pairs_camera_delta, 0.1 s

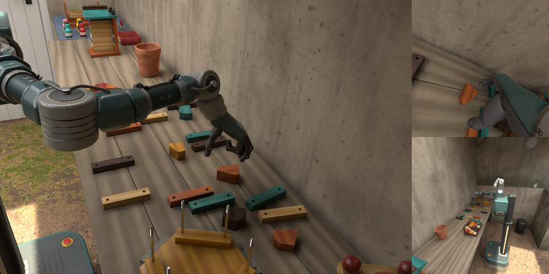R 54 47 933, -18 86 47, 98 11 17, 81, tips 15 -1 125, 24 94 126, 6 95 125, -10 40 66, -21 39 59. Base. Camera 625, 5 -85 -52

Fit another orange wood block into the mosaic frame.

position x=+35 y=+33 z=-45 rotation rx=+0.3 ry=+2.7 rz=-0.5 grip=-1 thumb thumb_x=+0 thumb_y=+0 thumb_z=+0 index index_x=+0 index_y=+0 index_z=+0 middle middle_x=+0 middle_y=+0 middle_z=+0 ring ring_x=+0 ring_y=+0 ring_z=+0 little little_x=+0 little_y=+0 little_z=+0 | base forward=+0 left=+0 turn_left=+0.0
